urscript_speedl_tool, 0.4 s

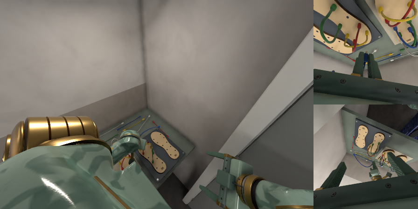R 174 402 136, -31 76 57, -37 46 -81, 100. L -110 557 331, -1 87 49, -98 -11 18, 11. Base. Head 46 39. Camera 707, 0 63 78, 100 0 0

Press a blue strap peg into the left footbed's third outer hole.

speedl(in_tool([0.000, 0.000, 0.000, 0.00, 0.00, 0.00]), a=5) # right
rq_move(23) # right
speedl(in_tool([0.094, -0.122, 0.087, 0.27, -0.22, 0.04]), a=5) # left
rq_move(255) # left
set_base([0.000, 0.000, 0.000])
set_head([0.00, 0.00])
